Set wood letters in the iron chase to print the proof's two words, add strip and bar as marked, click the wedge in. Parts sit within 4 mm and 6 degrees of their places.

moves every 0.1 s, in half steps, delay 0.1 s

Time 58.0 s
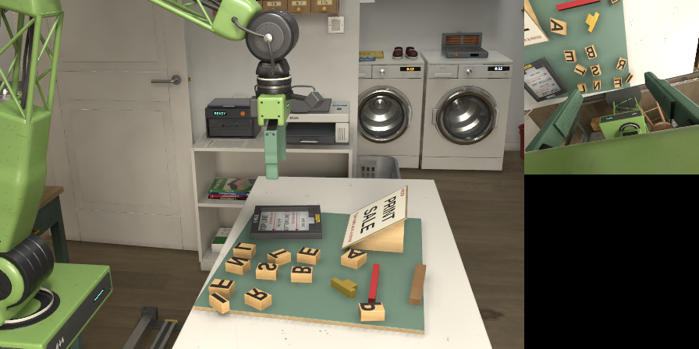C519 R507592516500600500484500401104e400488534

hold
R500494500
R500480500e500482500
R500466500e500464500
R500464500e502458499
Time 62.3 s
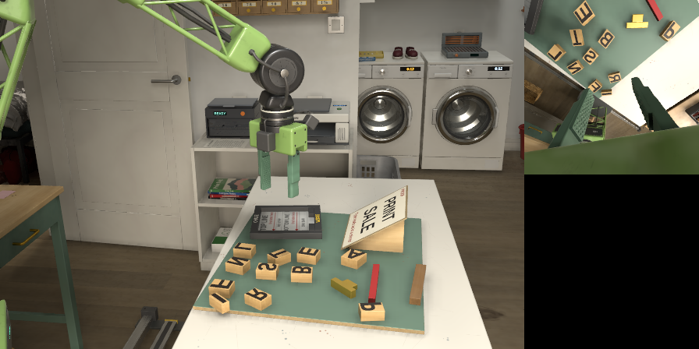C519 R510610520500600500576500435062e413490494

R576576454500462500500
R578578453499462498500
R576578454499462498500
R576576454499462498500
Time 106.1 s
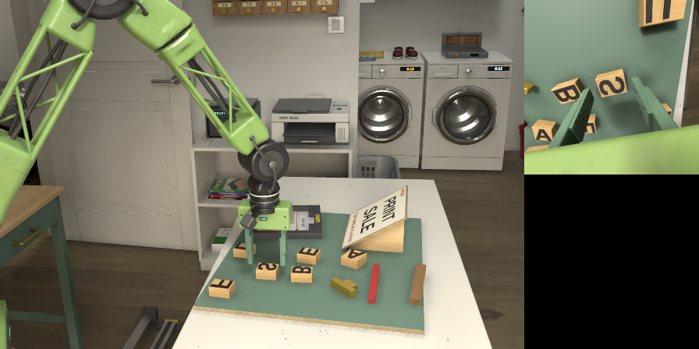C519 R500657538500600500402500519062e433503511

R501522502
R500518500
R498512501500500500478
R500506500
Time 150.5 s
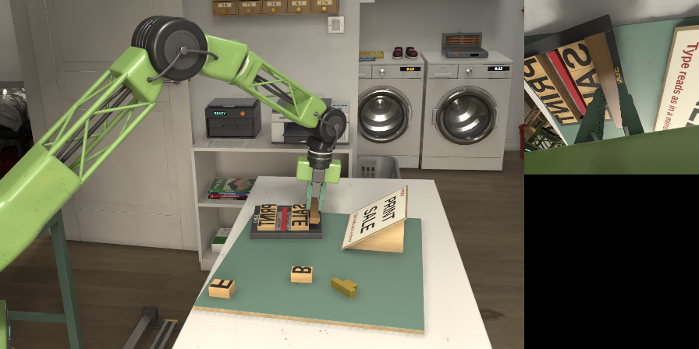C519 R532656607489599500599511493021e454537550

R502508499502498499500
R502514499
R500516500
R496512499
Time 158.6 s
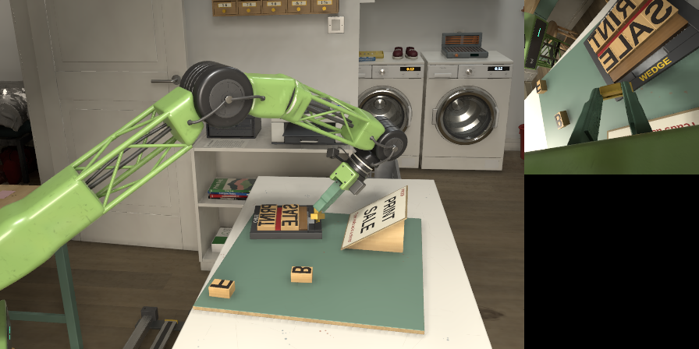C519 R531648593433574498532532589031e477561545

R490522564542466506500
R495518537524482503500
R496510516511492501500
R499504502
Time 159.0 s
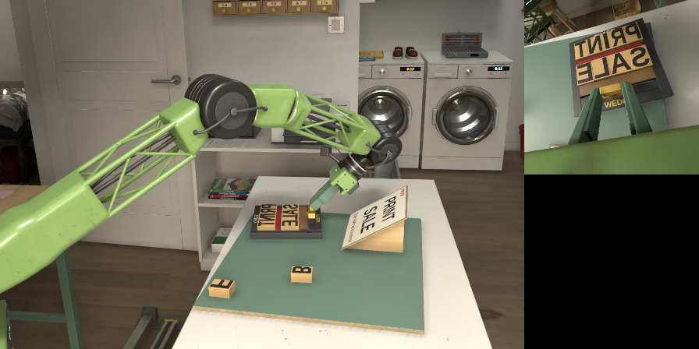C519 R529651607429571504507502600031e478568551

hold
hold
R500498500
hold
R502504499
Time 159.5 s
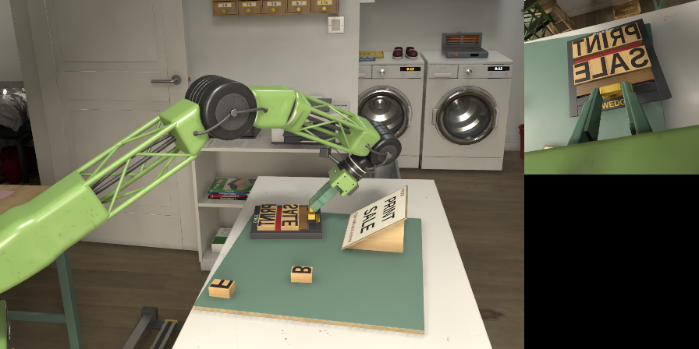C519 R528652607429571504506500600031e478568551

R502508499500502500500
R502508499
R500506500
R496504501
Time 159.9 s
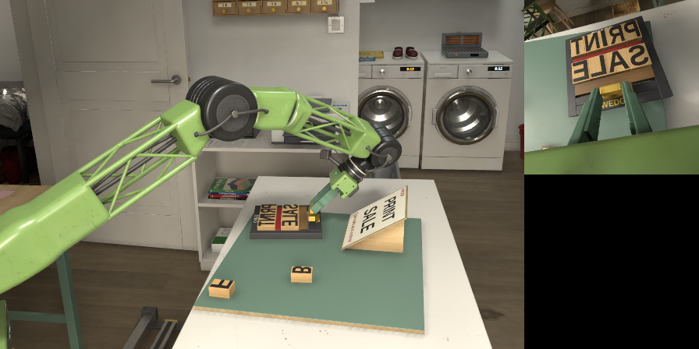C519 R529653607429571504506500600031e479569551

R494502500
R496502499
R500506500
R500510500
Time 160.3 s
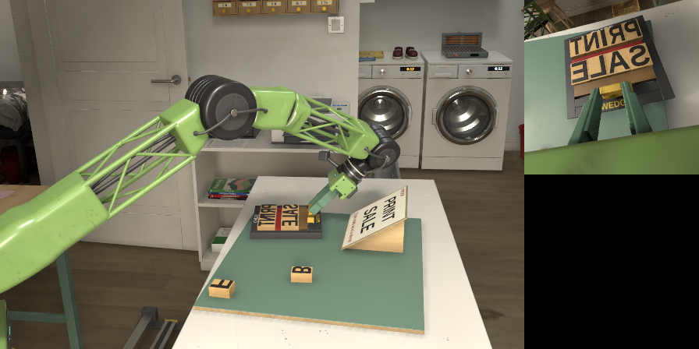C519 R528654607429571505507500600031e478568551

R502510499
R502508499
R500508500
R500510500
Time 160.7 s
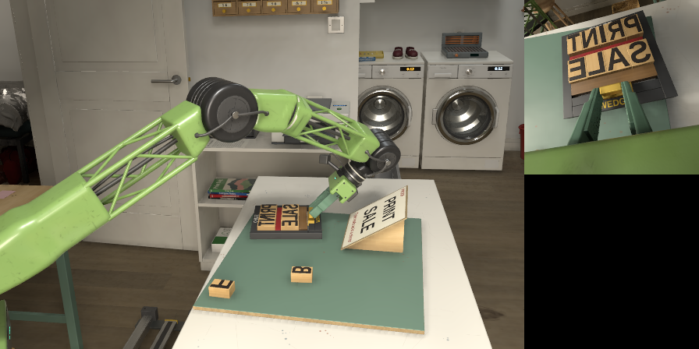C519 R528657607429571504506500600031e479570552

R500514500
R500518500
R500522500
R500522500
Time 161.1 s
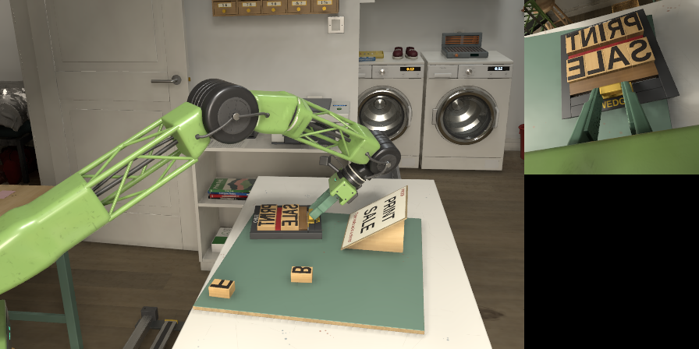C519 R528658607429570505506500600031e479571552

hold
hold
R500516500
R500508500
R500502500
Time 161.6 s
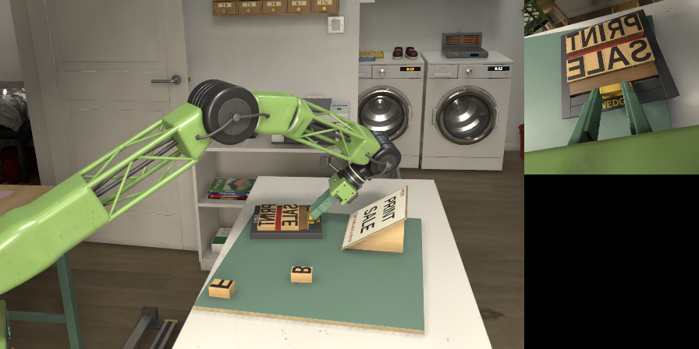C519 R528658607429570505506500600031e480571552

R500496500
hold
hold
hold
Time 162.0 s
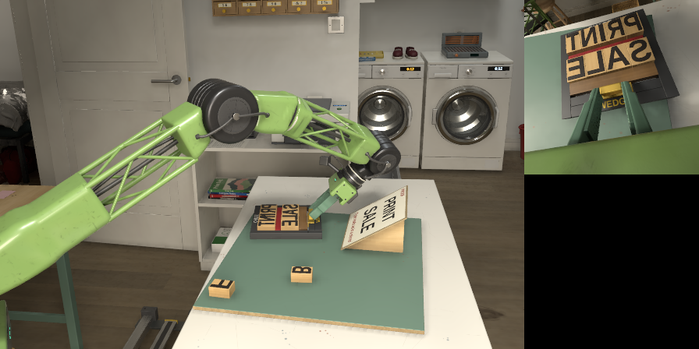C519 R528658607429570505507500600031e479570552

R500498500500500500500
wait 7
R500500500500500500512
hold
hold
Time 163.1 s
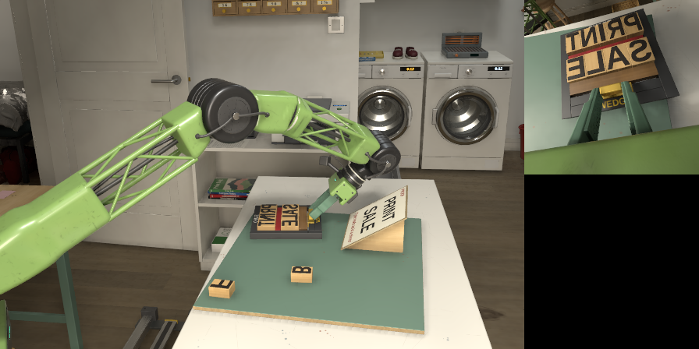C519 R528657607429570505506500600033e479570552

hold
R500498500
R500486500
R500472500499500498500
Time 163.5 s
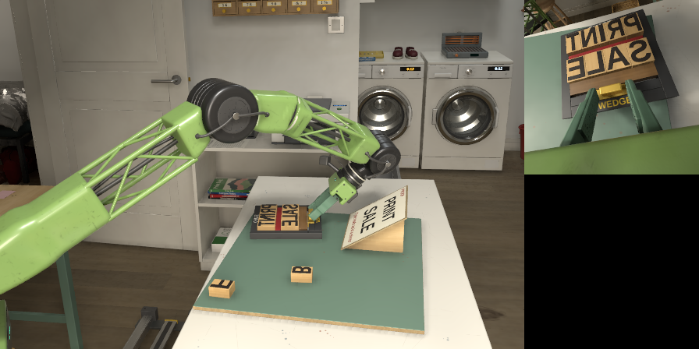C519 R528657607429570505506500600043e479570552

R499454498500502492500
R499444496499502482500
R497442490494504466500
R496446487491506455540
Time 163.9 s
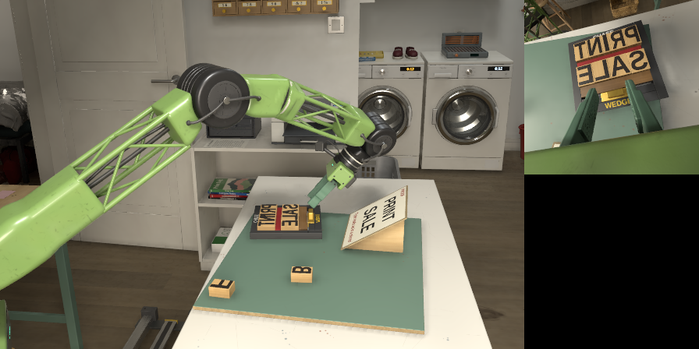C519 R528647606437577505508501600043e475562550

R495446485491506448540
R498452486492504446540
R498454486493502444540
R498450486496500447535
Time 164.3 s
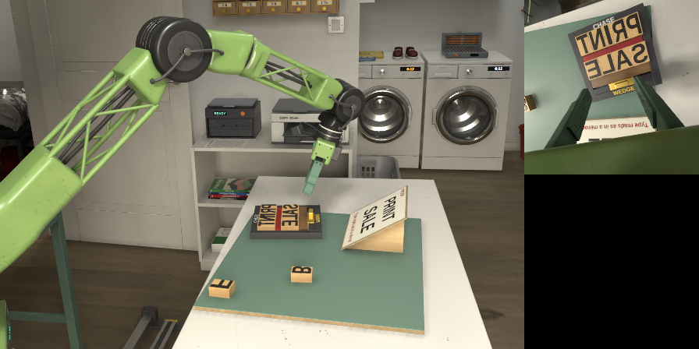C519 R527636603470596501513503599076e457537546

R497452489501498454500
R500470492501498468500
R501484496500498485500
hold
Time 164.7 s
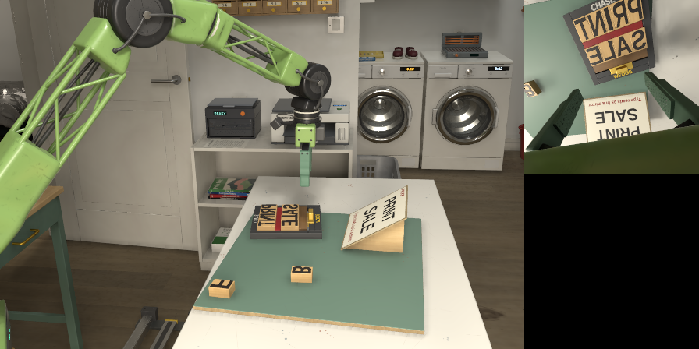C519 R527627601499600501512499599104e440519541

R500500500499500498500
hold
hold
hold
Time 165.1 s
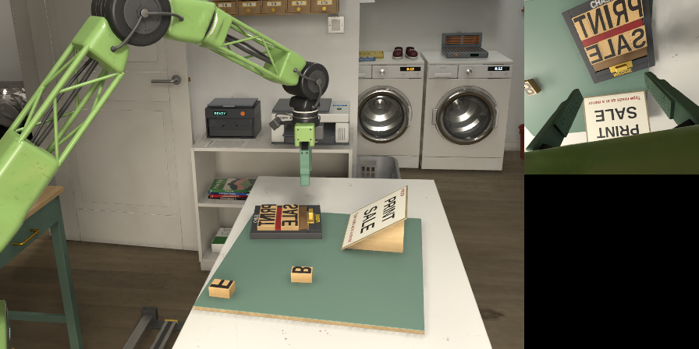C519 R527627601500600500512500599104e439518541

hold
hold
hold
hold
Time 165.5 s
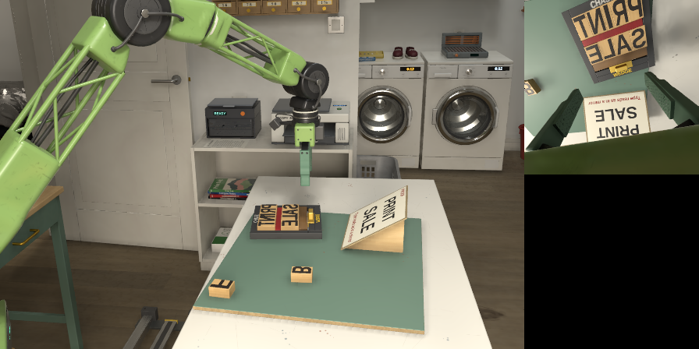C519 R527627601500600500512500599104e439518541

hold
hold
hold
hold
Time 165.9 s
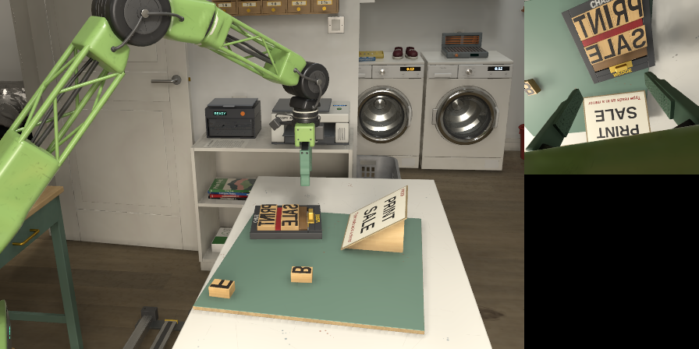C519 R527627601500600500512500599104e439518541

done
